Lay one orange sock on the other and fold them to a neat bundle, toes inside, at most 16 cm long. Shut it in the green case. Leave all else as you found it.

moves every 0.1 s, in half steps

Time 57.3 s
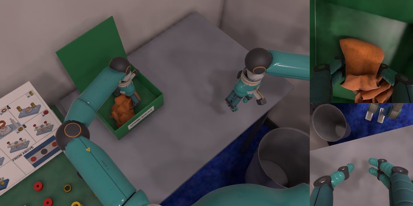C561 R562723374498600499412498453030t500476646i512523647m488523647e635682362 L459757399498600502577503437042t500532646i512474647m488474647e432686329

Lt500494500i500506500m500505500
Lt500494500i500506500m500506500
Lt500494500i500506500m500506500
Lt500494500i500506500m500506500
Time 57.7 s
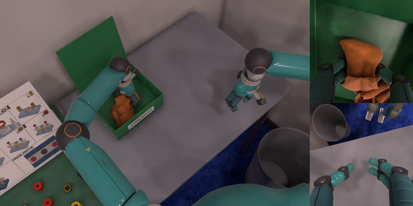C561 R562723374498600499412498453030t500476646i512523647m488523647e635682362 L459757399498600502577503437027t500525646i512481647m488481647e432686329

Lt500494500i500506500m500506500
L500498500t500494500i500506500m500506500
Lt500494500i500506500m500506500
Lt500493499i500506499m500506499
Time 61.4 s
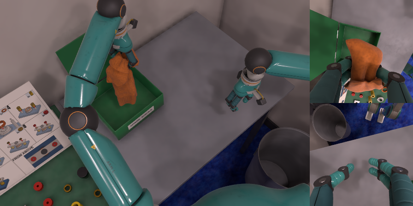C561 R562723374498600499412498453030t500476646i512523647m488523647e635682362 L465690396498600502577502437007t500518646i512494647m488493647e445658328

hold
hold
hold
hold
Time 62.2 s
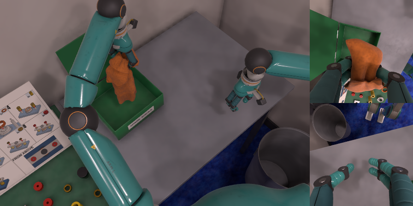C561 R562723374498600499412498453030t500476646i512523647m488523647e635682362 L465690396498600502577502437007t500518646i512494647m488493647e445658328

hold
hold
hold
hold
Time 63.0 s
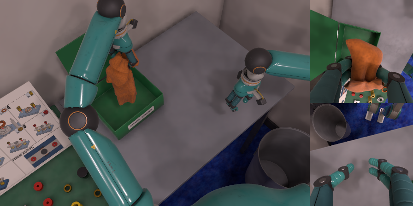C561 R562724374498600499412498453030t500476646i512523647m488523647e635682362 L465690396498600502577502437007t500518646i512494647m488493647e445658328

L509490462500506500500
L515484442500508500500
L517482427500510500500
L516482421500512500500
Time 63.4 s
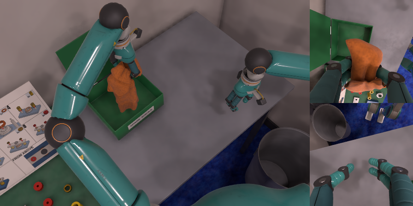C561 R562723374498600499412498453030t500476646i512523647m488523647e635682362 L469686382498600503573503432007t500518646i512494647m488493647e438656321

L515486417498512500500
L511492416498512500500e463494452
L507496418498514498500e463496450
L505502417498514498500
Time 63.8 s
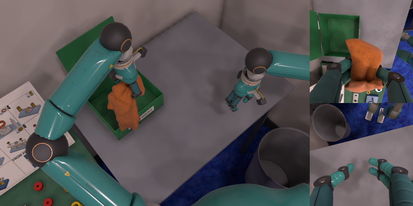C561 R562723374498600499412498453030t500476646i512523647m488523647e635682362 L471685364498600503566503425007t500518646i512494647m488493647e429655310

L503506417498514500500
L500510419498516500500
L498512420498516498500
L498516424498514498500
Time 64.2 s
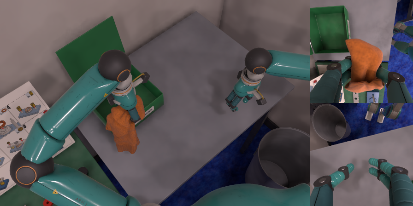C561 R562724374498600499412498453030t500476646i512523647m488523647e635682362 L471687346498600503557503418007t500518646i512494647m488493647e422658299

R500500500 L497520428498512498500
L495522432498512500500
L493524434500512500500e477514449
L492528437500512500500
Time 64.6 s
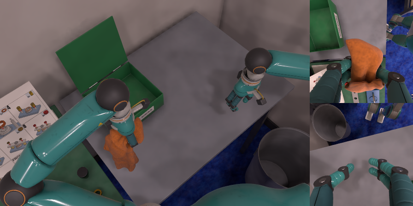C561 R562724374498600499412498453030t500476646i512523647m488523647e635682362 L470692330498600503549504413007t500518646i512494647m488493647e416662288

L490528441498510498500
L492524453498508498500
L495518464498506500500
L497510480498504500500
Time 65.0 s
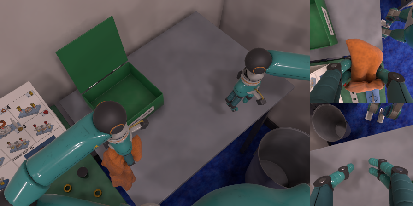C561 R562724374498600499412498453030t500476646i512523647m488523647e635682362 L468697321499600502544503410007t500518646i512494647m488493647e412666279

hold
hold
hold
hold
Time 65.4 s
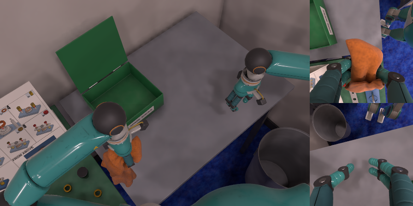C561 R562724374498600499412498453030t500476646i512523647m488523647e635681362 L468697321499600502544502410007t500518646i512494647m488493647e412666279

hold
hold
hold
hold
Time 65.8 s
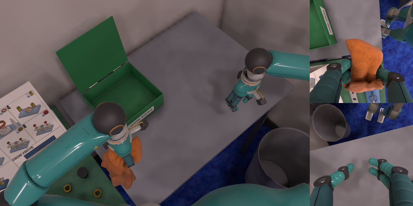C561 R562724374498600499412498453030t500476646i512523647m488523647e635681362 L468697321499600502544502410007t500518646i512494647m488493647e412666279

hold
hold
hold
hold
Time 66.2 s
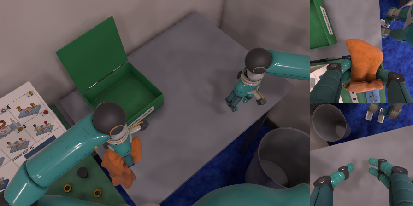C561 R562724374498600499412498453030t500476646i512523647m488523647e635681362 L468697321499600502544502410007t500518646i512494647m488493647e412666279

hold
hold
hold
L512512496
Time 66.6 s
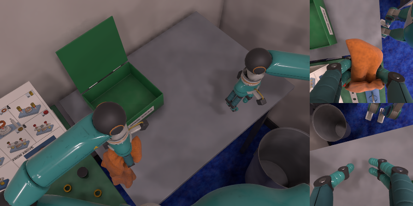C561 R562724374498600499412498453030t500476646i512523647m488523647e635681362 L469698321499600502544502410007t500518646i512494647m488493647e412666279

L524526495
L532534498
L534538502
L534540512
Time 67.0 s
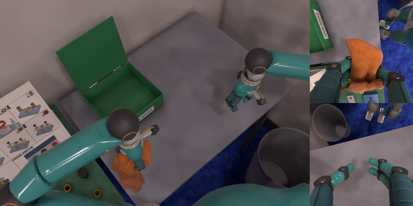C561 R562724374498600499412498453030t500476646i512523647m488523647e635681362 L476705320499600502544502410007t500518646i512494647m488493647e413666282

L533540522
L530538530
L529536537e515490540
L529536539502500500500
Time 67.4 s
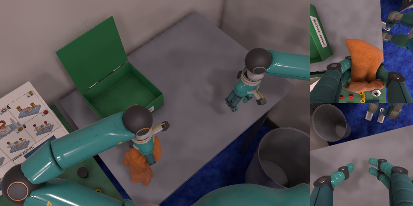C561 R562724374498600499412498453030t500476646i512523647m488523647e635682362 L482714327499600502544502410007t500518646i512494647m488493647e416664292

L529536539
L527536539
L528536541
L528534541
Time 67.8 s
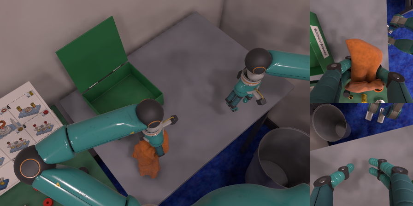C561 R562724374498600499412498453030t500476646i512523647m488523647e635682362 L488722336499600502544502410007t500518646i512494647m488493647e420664303

L529534539
L529536539
L527536539e528504543
L527536539
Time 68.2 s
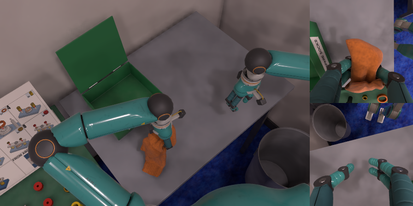C561 R562724374498600499412498453030t500476646i512523647m488523647e635682362 L495730345499600502544502410007t500518646i512494647m488493647e426665313

L527534539
L527536539
L527536539
L529536539
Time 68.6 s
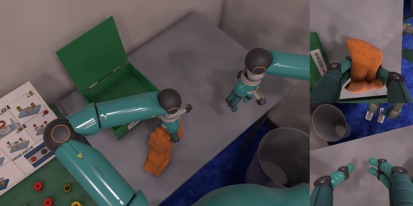C561 R562724374498600499412498453030t500476646i512523647m488523647e635682362 L501738353499600502544502410007t500517646i512494647m488493647e432668323

L527536539
L527536539
L527534539e535514534
L527534537e532512530
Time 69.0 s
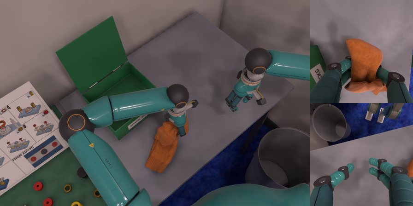C561 R562724374498600499412498453030t500476646i512523647m488523647e635682362 L507746362499600502544502410007t500517646i512494647m488494647e439672331

L525532535
L522530531
L520528530
L520528528
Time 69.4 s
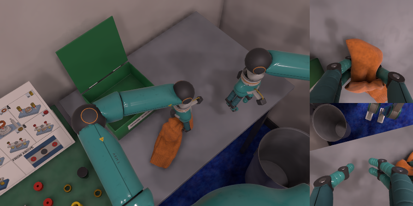C561 R562724374498600499412498453030t500476646i512523647m488523647e635682362 L512753369499600502544502410007t500517646i512494647m488494647e445676337

L520526526
L515522522
L513520519
L508512511
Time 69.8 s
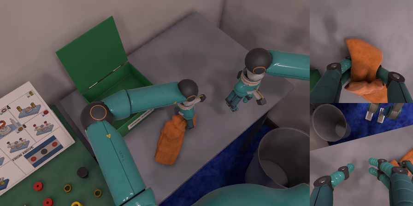C561 R562724374498600499412498453030t500476646i512523647m488523647e635682362 L515758374499600502544502410007t500517646i512494647m488494647e450680340

hold
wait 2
L502498500t500491497i500505497m500504498
Lt500511501i500483502m500482503
L500498500t500533501i500460501m500458502
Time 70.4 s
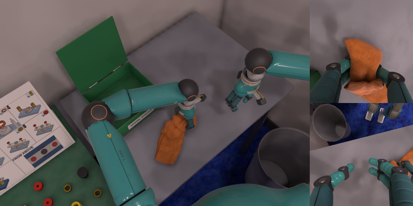C561 R562724374498600499412498453030t500476646i512523647m488523647e635682362 L515757374499600502544502410011t500518646i512491648m488490647e450680341

Lt500541500i500454500m500453500
L500498500t500533498i500464498m500463497
Lt500516498i500479497
Lm500492498
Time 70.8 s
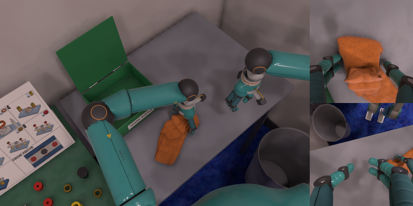C561 R562724374498600499412498453030t500476646i512523647m488523647e635682362 L515757374499600502544502410096t500558646i512446648m488445647e450680341

hold
hold
hold
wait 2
L500498500
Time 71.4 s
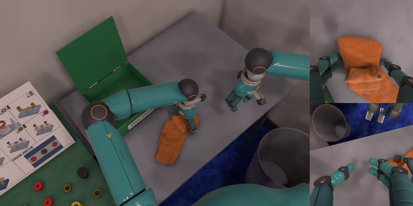C561 R562724374498600499412498453030t500476646i512523647m488523647e635682362 L515757374499600502544502410100t500559646i512442647m488442647e450680341

hold
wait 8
L500498500
hold
hold
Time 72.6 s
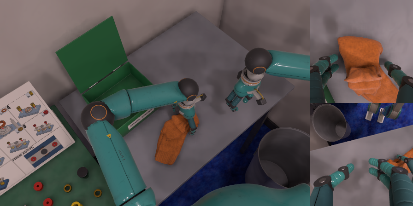C561 R562724374498600499412498453030t500476646i512523647m488523647e635682362 L515757374499600502544502410100t500559646i512442647m488442647e450680341

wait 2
L500498500
L500486500
L500472500
L500458500
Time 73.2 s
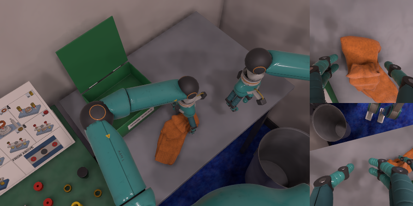C561 R562724374498600499412498453030t500476646i512523647m488523647e635682362 L515752374499600502544502410100t500559646i512442647m488442647e450678340

L500450500
L498442498e503464490
L495434495e500460486
L486430486
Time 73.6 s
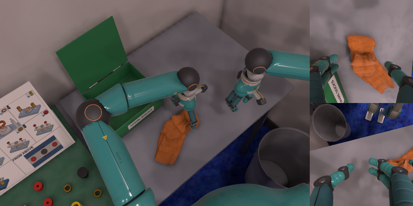C561 R562724374498600499412498453030t500476646i512523647m488523647e635682362 L514739373499600503544503410100t500559646i512442647m488442647e449671337

L477432479
L468436472
L466442470
L473454475
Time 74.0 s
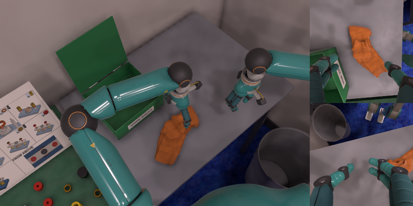C561 R562724374498600499412498453030t500476646i512523647m488523647e635682362 L508725367499600503544503410100t500559646i512442647m488442647e443665331

L482470482
L491486491
L498496498
hold
hold
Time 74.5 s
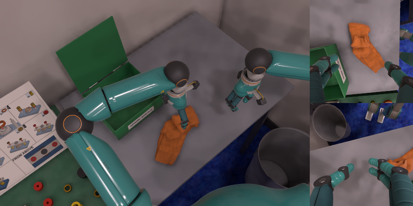C561 R562724374498600499412498453030t500476646i512523647m488523647e635682362 L506722366499600503544503410100t500559646i512442647m488442647e440664328

L494500517500498500500
R498500498 L484500534500494500500
R487502490500496500500 L477500555500490500500e509504509
R471504478500492500500 L471500572500486500500e514504512
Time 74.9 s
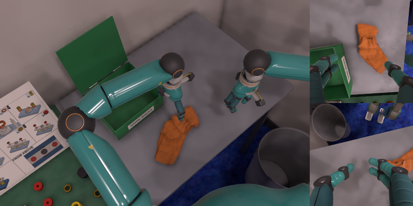C561 R560724372498600499413498451030t500476646i512523647m488523647e634682363 L502722375499600502549502413100t500559646i512442647m488442647e441665329

R451508464500486500500 L467500583500484500500
R433510454500482500500e442498522 L465500587500484500500
R425512447500478500500e428496522 L463504588500482500500
R422512444500478500500e422498520 L465506587502478502500
